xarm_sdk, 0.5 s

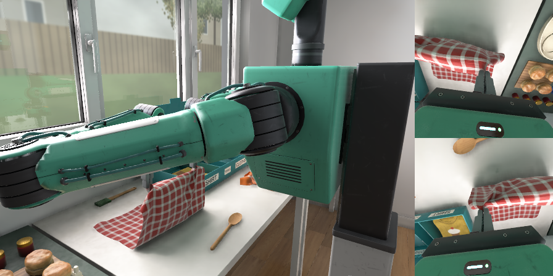R 451 -52 200, 10 0 -99, 0 100 0, 2. L 456 176 202, 10 -1 -99, 1 100 -1, 2. Base. Camera -148 732 543, 55 -80 -24, -82 -57 0
right.set_servo_cartesian([451.3, -52.2, 200.0, -179.9, 5.9, 179.8])
right.set_gripper_position(14)
left.set_servo_cartesian([455.6, 176.5, 201.7, -179.6, 5.9, 179.5])
left.set_gripper_position(18)
base.move(0.0, 0.0, 0.0)

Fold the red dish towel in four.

right.set_servo_cartesian([460.4, -51.6, 198.0, -179.8, 5.4, 179.8])
right.set_gripper_position(17)
left.set_servo_cartesian([467.4, 176.3, 200.4, -179.5, 5.4, 179.5])
left.set_gripper_position(4)
base.move(0.0, -0.1, 0.0)
